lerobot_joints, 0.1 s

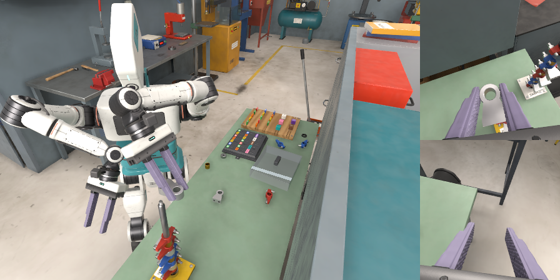R joints 127 18 -127 124 -104 78 133, 470 -165 177, 55 -33 -77, -52 -86 0, 57. L joints 130 4 -106 57 -87 102 86, 596 130 435, 43 40 -81, 67 -74 -1, 35. Torso joints 312. Base. Camera 1055 142 917, -80 13 -58, 16 99 0
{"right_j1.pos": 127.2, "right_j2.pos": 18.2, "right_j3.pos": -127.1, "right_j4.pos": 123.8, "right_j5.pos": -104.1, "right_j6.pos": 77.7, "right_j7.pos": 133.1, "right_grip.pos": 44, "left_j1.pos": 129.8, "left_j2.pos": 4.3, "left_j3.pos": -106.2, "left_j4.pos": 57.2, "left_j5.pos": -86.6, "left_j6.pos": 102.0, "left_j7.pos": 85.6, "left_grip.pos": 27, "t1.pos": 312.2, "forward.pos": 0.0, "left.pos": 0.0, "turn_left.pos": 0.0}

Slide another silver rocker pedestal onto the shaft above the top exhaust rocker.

{"right_j1.pos": 127.2, "right_j2.pos": 18.2, "right_j3.pos": -127.1, "right_j4.pos": 123.9, "right_j5.pos": -104.1, "right_j6.pos": 77.7, "right_j7.pos": 133.1, "right_grip.pos": 44, "left_j1.pos": 128.3, "left_j2.pos": -4.3, "left_j3.pos": -106.6, "left_j4.pos": 48.1, "left_j5.pos": -86.1, "left_j6.pos": 105.2, "left_j7.pos": 89.8, "left_grip.pos": 0, "t1.pos": 312.2, "forward.pos": 0.0, "left.pos": 0.0, "turn_left.pos": 0.0}
